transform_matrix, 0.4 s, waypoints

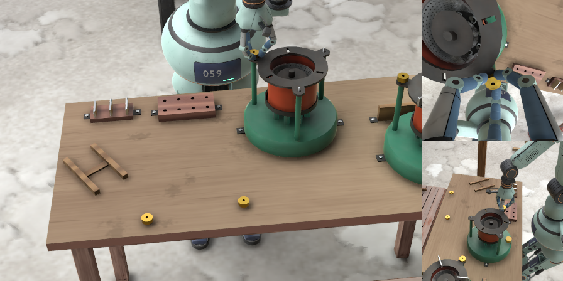R 277 89 230, 0 0 -100, -27 -96 0, 21, tips 0 -18 146, 18 0 145, -12 15 145. Base. Camera 1838 -93 1289, -75 2 -66, 8 100 -5
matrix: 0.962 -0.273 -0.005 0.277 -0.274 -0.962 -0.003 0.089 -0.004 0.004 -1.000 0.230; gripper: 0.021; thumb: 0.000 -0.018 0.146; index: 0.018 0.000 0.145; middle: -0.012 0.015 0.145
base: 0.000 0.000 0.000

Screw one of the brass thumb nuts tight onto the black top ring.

matrix: 0.959 -0.283 -0.004 0.276 -0.283 -0.959 -0.004 0.088 -0.003 0.005 -1.000 0.240; gripper: 0.035; thumb: 0.000 -0.027 0.146; index: 0.026 0.006 0.146; middle: -0.021 0.018 0.146
